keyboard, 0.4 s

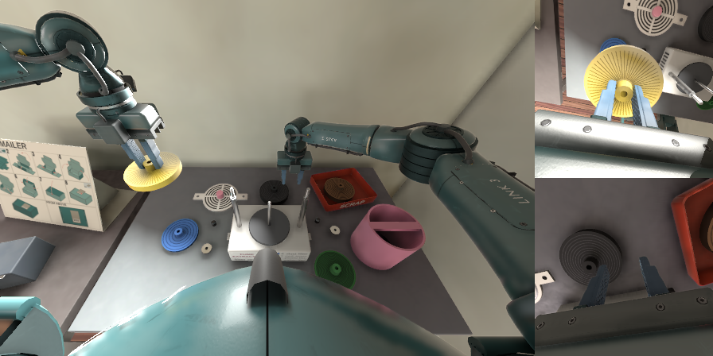R 88 480 452, 1 100 -1, 100 -1 -1, 45. L -255 253 293, 0 100 0, 100 0 0, 24. Base. Head 0 46. Camera 556, 0 72 70, 100 0 0

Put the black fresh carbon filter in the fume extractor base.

R> a59 f4 s3 L> x24
